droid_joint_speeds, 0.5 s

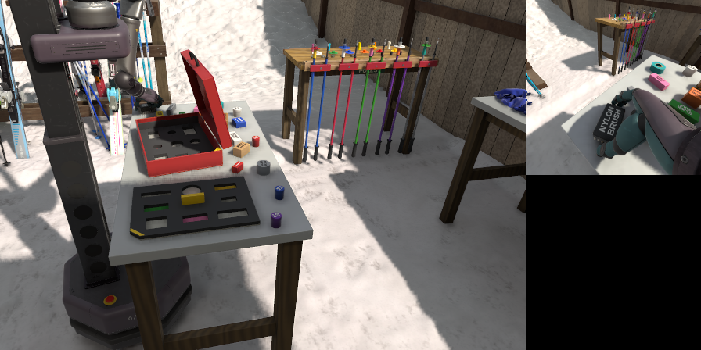R joints -63 94 9 101 20 -64 40, 214 393 810, -11 49 -87, 98 22 0, 85, tips 15 -4 124, 24 96 126, 7 96 126, -10 40 66, -21 39 59. Torso joints 926. Base. Camera 66 -1332 1471, 33 78 -52, 93 -38 3

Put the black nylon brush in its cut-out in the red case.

[0.00, 0.00, 0.00, 0.00, 0.00, 0.00, 0.00, 0.22, 0.000, 0.012, 0.000, 0.000, -0.008, 0.000, 0.000, -0.008, 0.000, 0.000, 0.000, 0.000, 0.000, 0.000, 0.000, 0.000, 0.000, 0.000, 0.000]
